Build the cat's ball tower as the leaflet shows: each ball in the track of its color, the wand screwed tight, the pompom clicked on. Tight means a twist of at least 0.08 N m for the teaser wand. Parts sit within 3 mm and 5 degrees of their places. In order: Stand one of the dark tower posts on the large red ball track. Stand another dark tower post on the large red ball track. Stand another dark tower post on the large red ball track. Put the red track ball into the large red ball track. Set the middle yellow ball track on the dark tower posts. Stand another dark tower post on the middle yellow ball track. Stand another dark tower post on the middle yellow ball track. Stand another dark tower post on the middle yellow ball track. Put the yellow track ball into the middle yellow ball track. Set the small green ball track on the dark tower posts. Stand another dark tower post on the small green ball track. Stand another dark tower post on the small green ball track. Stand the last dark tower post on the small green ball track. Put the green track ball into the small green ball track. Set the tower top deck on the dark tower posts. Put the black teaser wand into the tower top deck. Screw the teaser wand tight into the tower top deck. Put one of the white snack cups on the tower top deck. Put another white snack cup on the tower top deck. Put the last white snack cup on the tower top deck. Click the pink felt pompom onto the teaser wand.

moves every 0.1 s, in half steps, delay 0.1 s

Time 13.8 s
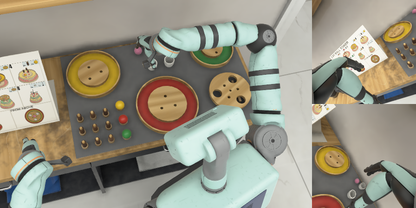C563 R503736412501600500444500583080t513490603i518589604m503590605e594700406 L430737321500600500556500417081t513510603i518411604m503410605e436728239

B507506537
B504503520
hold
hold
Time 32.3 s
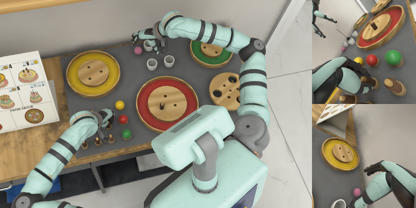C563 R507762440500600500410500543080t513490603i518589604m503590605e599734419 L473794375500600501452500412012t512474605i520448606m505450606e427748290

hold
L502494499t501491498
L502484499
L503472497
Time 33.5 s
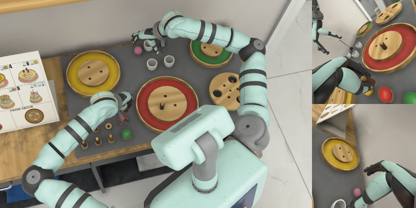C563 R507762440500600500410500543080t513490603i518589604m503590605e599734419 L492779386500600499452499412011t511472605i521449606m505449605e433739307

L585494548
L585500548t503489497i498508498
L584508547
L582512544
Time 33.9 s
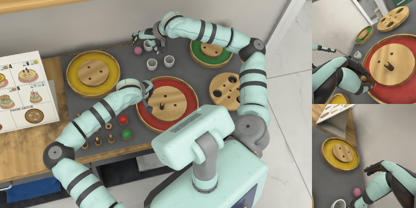C563 R507762440500600500410500543080t513490603i518589604m503590605e599734419 L511779398500600499452499412011t512472605i520448606m505449605e445738324

L572516539
L560520533
L539524522
L522526510
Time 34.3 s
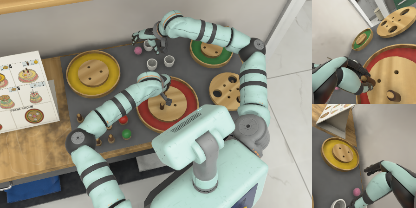C563 R507762441500600500410500543080t513490603i518589604m503590605e599734419 L526783406500600499452499412011t512472605i520448606m505449605e460739335

L508516504
L502504499500500500500
hold
L500496497
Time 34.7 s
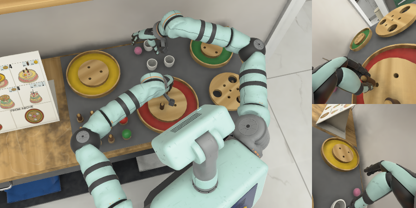C563 R507762440500600500410500543080t513490603i518589604m503590605e599734419 L528786407500600499452499412011t512472605i520448606m505449605e463742336

hold
L497502497502500493500
L496508498502500487500
L497512497
L499512496
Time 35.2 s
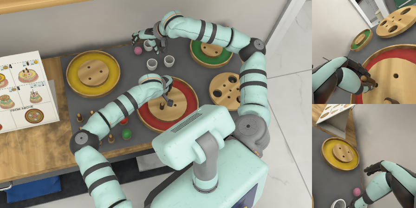C563 R507762440500600500410500543080t513490603i518589604m503590605e599734419 L528788408505600500452502412011t512472605i520448606m505449605e461745335

L500512497
L500510497
L500504497
L500500497
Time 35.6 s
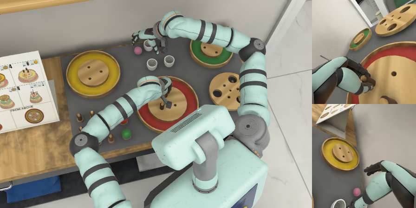C563 R507762440500600500410500543080t513490603i518589604m503590605e599734419 L527791408505600500452503412011t512472605i520448606m505449605e461747335

hold
L500498497
Lt502492498i499506498m500502499
Lt501497500i500502500m500501500
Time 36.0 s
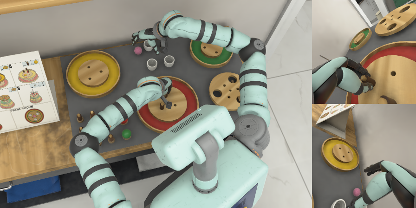C563 R507762440500600500410500543080t513490603i518589604m503590605e599734419 L528791407505600500452503412011t512472605i521448606m505450605e461747335

L500496497t500501500i500499500m500499500
L500494497t500501500i500498500m500498500
L500492497t500502500i499498500m500498500
L500478497t500502500i499498500m500497500
L499462496t500505499i500495499m500494500
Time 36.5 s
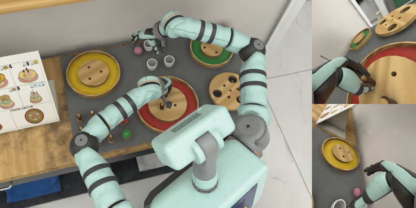C563 R507762441500600500410500543080t513490603i518589604m503590605e599734419 L528790408505600500452503412015t512475605i520446606m505448605e461747335

L488452492500502500500t500507499i500493499m500492500
L473446489t501506499i500495499m500495500
L446456480498504501500t501503500
L421470472500504503500
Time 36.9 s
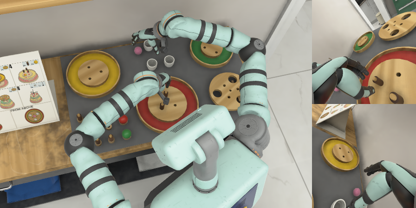C563 R507762440500600500410500543080t513490603i518589604m503590605e599734419 L523780406505600500451502413028t512481604i520440605m505441605e458741334

L405482468500504503500
L399492465500504503500
L398496463500506503500
L396500465498506501500
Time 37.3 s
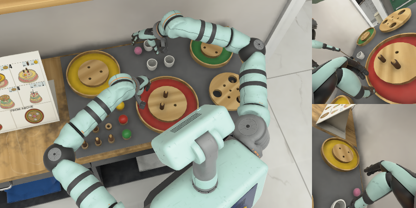C563 R507762440500600500410500543080t513490603i518589604m503590605e599734419 L502777399503600500448502415028t513481605i520440605m505441605e445740323

L396504465498506501500
L396506465500504503500
L398508466500504503500
L401512466500506503500
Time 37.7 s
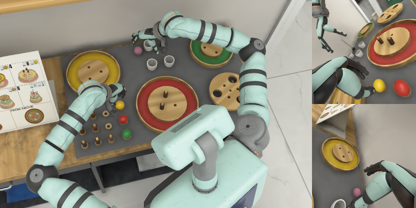C563 R507762440500600500410500543080t513490603i518589604m503590605e599734419 L479779392502600501445502417028t513481605i520440605m505441605e434743309

L410516469500504503500
L421518472500504503500
L443522480
L468524487
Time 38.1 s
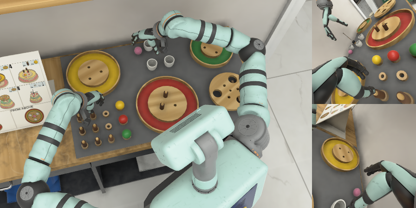C563 R507762440500600500410500543080t513490603i518589604m503590605e599734419 L460783386501600501441501419028t513481605i520440605m505441605e429746298

L486516493498500501500
hold
hold
hold
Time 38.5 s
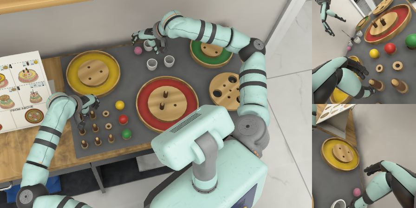C563 R507762440500600500410500543080t513490603i518589604m503590605e599734419 L457786385500600500441500419028t513481605i520440605m505441605e429748296

hold
L502510499t500496500i500503500m500502500
L502526499t500493500i500505500m500505500
L502532499i500505500
L500528497t500495500i500505500m500505500
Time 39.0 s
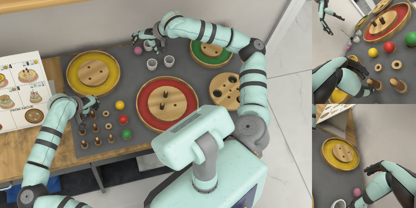C563 R507762440500600500410500543080t513490603i518589604m503590605e599734419 L457789385500600500441500419023t513478605i520442605m505442605e429750296

L502516496t500495500i500505500m500505500
Lt500495500i500505500m500505500
Lt500500499i500501500m500505500
Lt500497499i500502500m500501500
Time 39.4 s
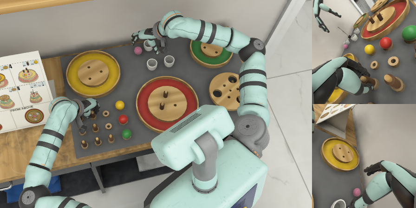C563 R507762440500600500410500543080t513490603i518589604m503590605e599734419 L457794385500600500441500419013t513473605i520447606m505448605e429752296

Lt501493498i499503499m500501499
Lt501491498i499504499
Lm500502499
L500494497t500493498
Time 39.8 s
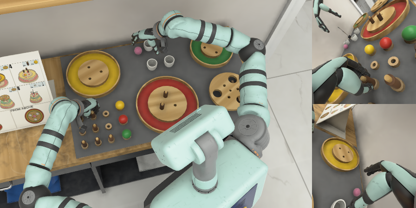C563 R507762440500600500410500543080t513490603i518589604m503590605e599734419 L457794385500600500441500419012t513473605i520447606m505449605e429752296

L500484497
L502472499
L514462501
L531456503
